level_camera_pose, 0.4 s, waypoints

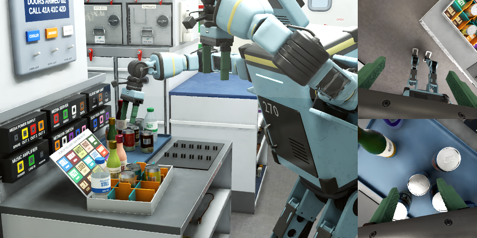R -211 499 1977, -21 97 -15, -56 1 83, 68. L 95 204 1309, 0 100 0, -33 0 94, 110. Base. Camera 639, 0 25 97, 100 0 0
R447625744479597485444501583068 L524551577500600500467500594110 B500500500

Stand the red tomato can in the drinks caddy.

R447638744
